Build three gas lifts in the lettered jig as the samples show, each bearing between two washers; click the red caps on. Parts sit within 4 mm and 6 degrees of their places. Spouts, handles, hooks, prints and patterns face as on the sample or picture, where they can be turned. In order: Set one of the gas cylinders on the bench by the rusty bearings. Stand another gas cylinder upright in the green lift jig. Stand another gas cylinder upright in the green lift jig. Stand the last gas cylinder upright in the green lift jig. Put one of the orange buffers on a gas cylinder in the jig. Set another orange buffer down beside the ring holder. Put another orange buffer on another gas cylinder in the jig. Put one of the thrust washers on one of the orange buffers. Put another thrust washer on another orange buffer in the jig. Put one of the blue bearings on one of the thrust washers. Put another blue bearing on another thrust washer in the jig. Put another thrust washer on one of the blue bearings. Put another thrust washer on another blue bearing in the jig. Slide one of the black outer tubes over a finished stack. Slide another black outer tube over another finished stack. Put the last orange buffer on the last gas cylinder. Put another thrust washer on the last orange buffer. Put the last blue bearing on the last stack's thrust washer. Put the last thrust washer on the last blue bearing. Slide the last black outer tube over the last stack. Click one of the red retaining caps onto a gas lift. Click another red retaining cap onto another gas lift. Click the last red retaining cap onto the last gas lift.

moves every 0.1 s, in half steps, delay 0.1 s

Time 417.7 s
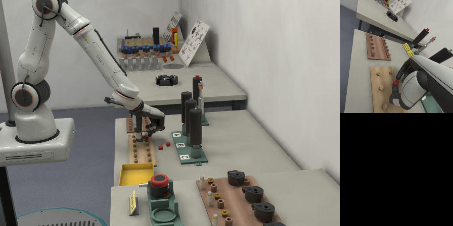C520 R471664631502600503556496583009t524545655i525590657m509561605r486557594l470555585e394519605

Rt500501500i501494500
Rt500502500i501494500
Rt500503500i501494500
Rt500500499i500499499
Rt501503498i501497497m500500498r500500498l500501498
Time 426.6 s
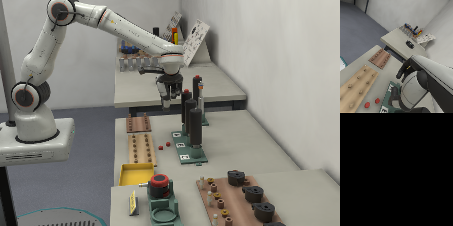C520 R491634627500600504489496599018t524539655i525594656m509562605r486557594l470556585e409526603

R494578434
R493574442
R495558465
R496540486
R499520498
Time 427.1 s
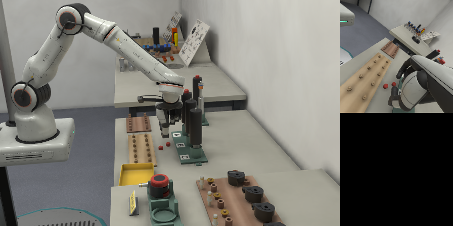C520 R490653613499600504488496599018t524539655i525594656m509562605r486557594l470556585e417532597

hold
R499496502
hold
hold
hold
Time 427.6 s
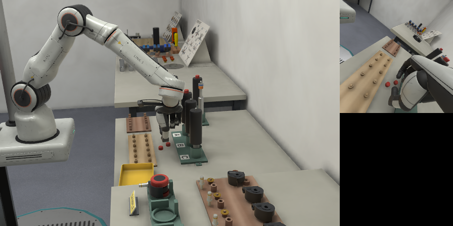C520 R490655613500600503488497599018t524539655i525594656m509562605r486557594l470556585e417532597

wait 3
R493512502
R488528507
R485544508
R486552506
R489546503
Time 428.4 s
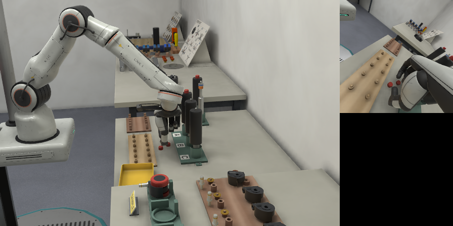C520 R488662614499600503488497599018t524539655i525594656m509562605r486557594l470556585e420535597

R495534503
R498516501
R498504499
hold
hold
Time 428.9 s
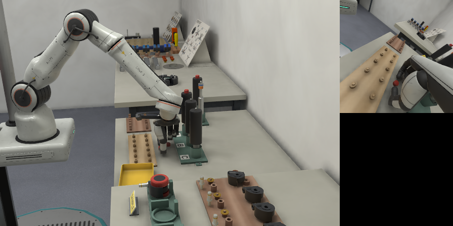C520 R487668615500600503488497599017t524539655i525594656m509562605r486557594l470556585e422536596

Rt500503500i500498500
Rt500505500i500495500
hold
Ri500495500
Rt500502500i501495500
Ri501495500
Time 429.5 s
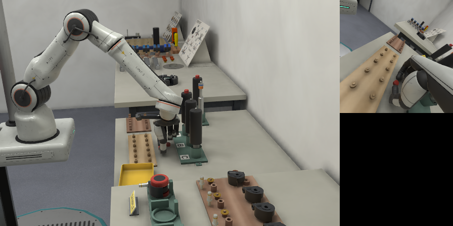C520 R487668615500600503488497599009t524545655i525588657m509562605r486557594l470556585e422536596

Rt500502500i501495500
Rt500503500i500495500
Rt500500499i500498500
Rt500501499i500498499m500500499r500500499l500500499
Rt501504497i501496497m500500496r500500496l500500496
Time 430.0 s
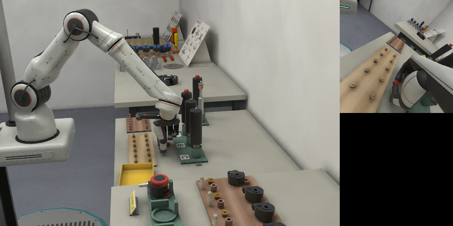C520 R487668615500600503488497599006t524545655i526584657m509562605r486557594l470556585e422536596

Rt501506498i501494497m500499495l501500496
Rm500500495r500500496l501501496
Rt501507498i501494498m500500495r500500496l501501496
Rt500507498m500500496r500500496
Rm500500496r499501496l501501497
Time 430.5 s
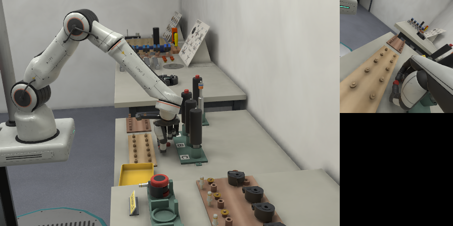C520 R487668615500600503488497599004t525547654i526583656m509562597r486557587l470557578e422536596

Rm500500496r499501496l500501497
hold
R498494499m500500496r500501496l500501497
R498490499
R498488499m500501497r500501497l500501497
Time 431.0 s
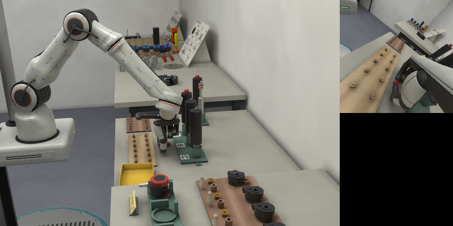C520 R487667615500600503488497599004t524547654i526583656m509562592r486558582l469559574e421536597

R500486500m500502498r500502498
R500472500
R498452501500502500500
R498424501500508500500m500501499r499502499
R498404499500516500500
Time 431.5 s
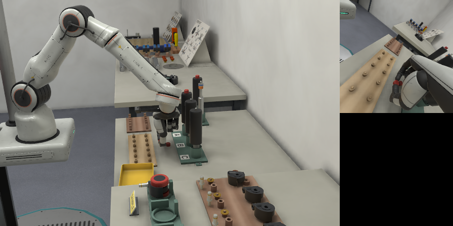C520 R487657615500600503491497600005t524547654i526583656m509564590r486560580l469559572e415531598

R498392499500522500500
R498390499502526501500
R498392499501526502500
R500390500499528502500
R504390501500528500500
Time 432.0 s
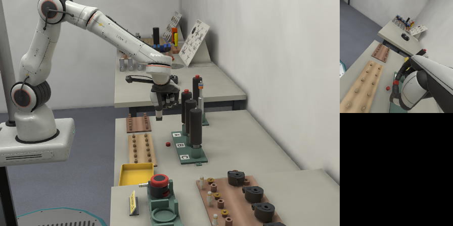C520 R487627615501600503515497599006t524547654i526583656m509564589r485561579l469559572e397520601

R510396501500528500500
R540414505502530501500
R572436510502532501500
R594470512499530502500
R604490515500530500500
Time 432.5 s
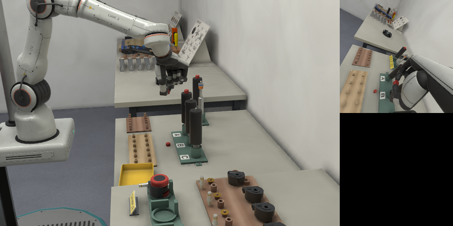C520 R501607617501600503542497591006t524547654i526583656m509564589r485561579l469559572e394519603

R600504515501526498500
R586508512499522496500
R552522506499512496500
R516530502
R500522500
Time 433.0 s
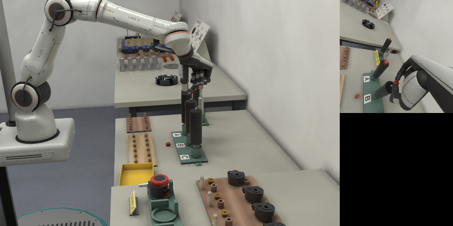C520 R519611619501600503556497583006t524547654i526583656m509564589r485561579l469559572e405524602

hold
hold
R498500499
hold
hold
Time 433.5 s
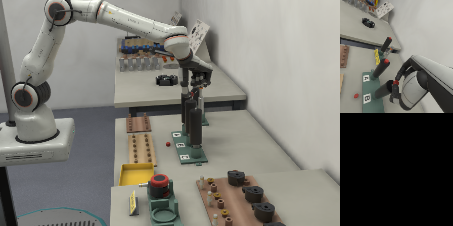C520 R519612619502600503556496583006t524547654i526583656m509564589r485561579l469559572e405524602

hold
hold
Rt502506498i501493497
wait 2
R498500499
R496504499
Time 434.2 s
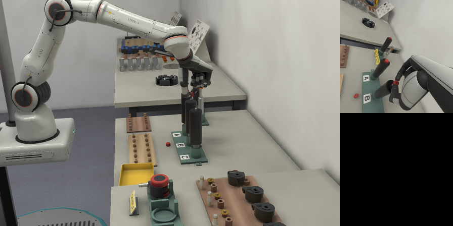C520 R519613619502600503556496583006t525547655i526583656m509564589r485561579l469559572e405524602

R496506501500502500500
R498506501
R498506499500500500500
R498506499
R498504499
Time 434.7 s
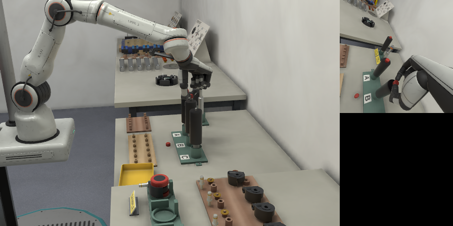C520 R519615619502600503556497583006t525547655i526583656m509564589r485561579l469559572e405524602

R498502499
R498502499
R498502499
R498502499
R498502499
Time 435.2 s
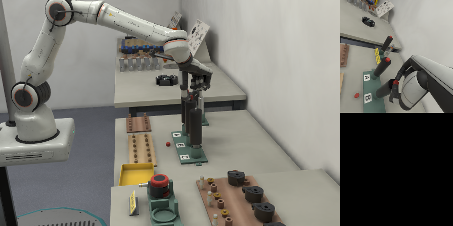C520 R519616619502600503556497583006t525547655i526583656m509564589r485561579l469559572e406524602

R498504499
R498506499
R498506499
R498506499i501495498
R498504499t500503499i500497499
